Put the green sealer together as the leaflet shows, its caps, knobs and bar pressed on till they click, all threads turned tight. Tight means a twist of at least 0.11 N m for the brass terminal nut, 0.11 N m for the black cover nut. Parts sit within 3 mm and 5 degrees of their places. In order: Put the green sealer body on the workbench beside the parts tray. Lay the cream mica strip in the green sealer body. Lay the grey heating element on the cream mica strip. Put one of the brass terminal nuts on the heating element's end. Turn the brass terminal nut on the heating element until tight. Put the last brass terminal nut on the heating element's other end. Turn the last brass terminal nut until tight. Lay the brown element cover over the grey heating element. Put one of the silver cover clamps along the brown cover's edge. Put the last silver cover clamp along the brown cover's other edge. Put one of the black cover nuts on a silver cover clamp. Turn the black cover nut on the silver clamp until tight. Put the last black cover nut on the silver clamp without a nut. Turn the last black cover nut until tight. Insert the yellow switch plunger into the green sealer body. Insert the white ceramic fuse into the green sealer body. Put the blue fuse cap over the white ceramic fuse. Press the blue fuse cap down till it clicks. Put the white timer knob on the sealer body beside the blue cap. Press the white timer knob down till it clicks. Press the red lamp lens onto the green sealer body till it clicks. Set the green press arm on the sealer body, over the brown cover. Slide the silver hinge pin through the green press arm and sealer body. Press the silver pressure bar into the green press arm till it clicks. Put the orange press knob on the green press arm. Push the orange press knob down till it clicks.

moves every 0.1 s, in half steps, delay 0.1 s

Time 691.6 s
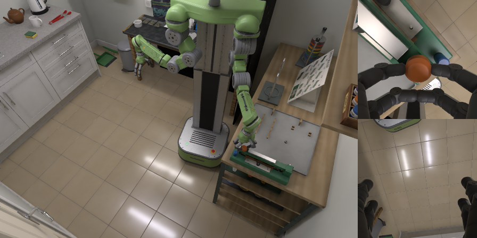C552 R419804604500600500440500420126t518426647i518574647m482574647r482426647e483764568 L585812433500600500404500473029t518523629i518478629m482493623r482506622e583750510

Lt500478490i500530484m500512495r500488495e500522496
Lt500482492i500526487m500508497r500493498
Li500528485m500509495r500492496
Lt499474482i500538471m500519485r500481485
hold
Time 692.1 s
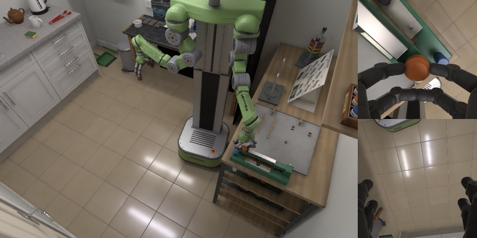C552 R419804604500600500440500420126t518426647i518574647m482574647r482426647e483764568 L585812433500600500404500474028t519522632i518477631m482494625r482505625e583751510

Lt499477485i500533477m500515489r500485489
Lt499488494i500520491m500508495r500492495
Lt500501501i500501500m500501500r500499500
Lt500503501i500500499m500499500r500501500e501510497
Lt500503501i500499500m500498500r500502500
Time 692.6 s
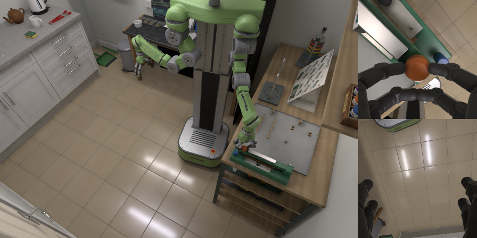C552 R419804604500600500440500420126t518426647i518574647m482574647r482426647e483764568 L585811433500600500404500473030t520522631i518476632m482493626r482506625e583752510

Lt500503500i500498499m500498500r500502500
Lt500504500i500498500m500498500r500503500
Lt499507499i500492499m500487502r500514503
Lt499503500i500493499m500486504r500515504
Lt499500500i500496499m500487504r500513504
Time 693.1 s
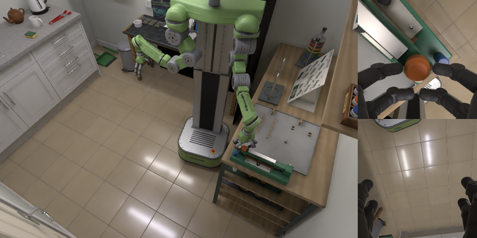C552 R419804604500600500440500420126t518426647i518574647m482574647r482426647e483764568 L585812433500600500404500474043t519529631i518470631m482483628r482517628e583752510

Lt500497500i500501500r500507503
Li500504500r500504502
Li500505500m500498501
Lm500497501r500502501
L501496502m500498500r500502500
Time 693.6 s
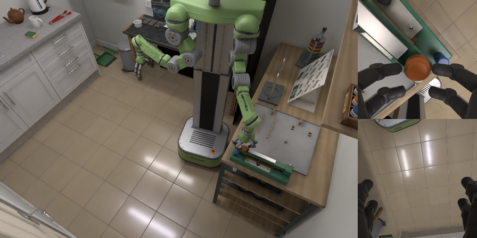C552 R419804604500600500440500420126t518426647i518574647m482574647r482426647e483764568 L585812433500600500404500474037t519526631i518473631m482475631r482525631e583752510

L501494502t499499500m500501500r500499500
L501494502t499496498i500506497m500507497r500493497
Lt500498500i500503500m500502500r500498500
Lt500495498i500508497m500506497r500493497
Lt500491497i500514495m500512495r500488495
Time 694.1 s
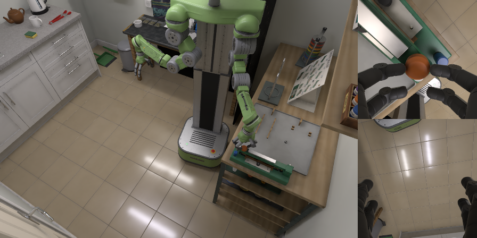C552 R419804604500600500440500420126t518426647i518574647m482574647r482426647e483764568 L585811433500600500404500474030t518523630i518477630m482480629r482520629e583752510

Lt500484492i500524487m500523487r500477487
Lt500476485i500534475m500528480r500472479
L500506500m500520487r500480486
L501512502t500476486i500534478m500515494r500485493
L503524501t499480489i500530483m500510498r500489497
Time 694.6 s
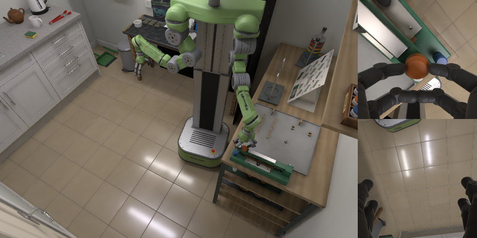C552 R418804604500600500440500420126t518426647i518574647m482574647r482426647e483764568 L585810433500600499404500474029t518521631i518476631m482494624r482506624e583752510

L503536501t499484491i500526487m500506499r500494498
L504546503t500488494i500520491m500501500r500499499
L504554503t501492498i500515496m500496503r500504502
L504552503t501493499i500512498m500493503r500506502
L504546503t501495501i500511500m500492503r500506503
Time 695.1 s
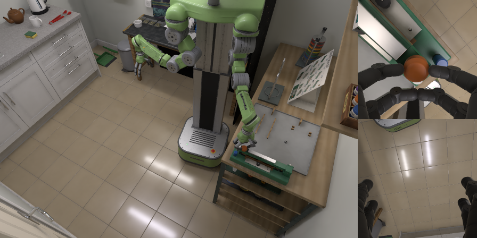C552 R418805605500600499440500420126t518426647i518574647m482574647r482426647e483764568 L585812432501600496403500474030t518521627i518475627m482490627r482510627e583753510

L504532503i500510501m500494502r500506502
L504514503t500497502i500507501m500497501r500503501
L503482501t500499499i500502500m500502500r500499500
L503472501t500500498i500499499m500503499r500497499
L502474499t500500497i500498498m500502499r500498499
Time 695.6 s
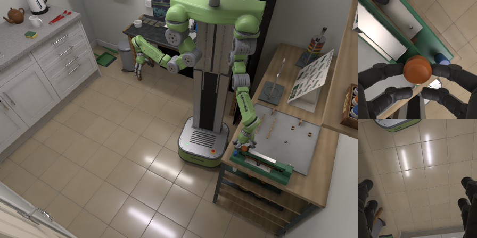C552 R419804603500600500440500420126t518426647i518574647m482574647r482426647e483764568 L585812433500600500404500474032t519523630i518475630m482488628r482512628e583752510

L501484502t500498497i500500498m500502499r500498499
Lt500500499i500498499m500497500r500503500
L501498502t500505502i500493504m500487502r500513502
Lt500505503i500493503m500486503r500514503
Li500496501m500489502r500511502
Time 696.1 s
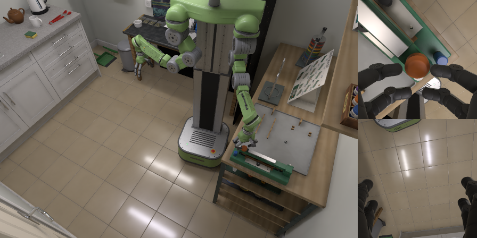C552 R419804604500600500440500420126t518426647i518574647m482574647r482426647e483764568 L585810433500600500404500474040t519526629i518470631m482479629r482521629e583751510

Li500501499m500494501r500506501
Li500503500
Li500504500
L501500502t500501500i500502500m500498500r500502500
L501504502r500502501
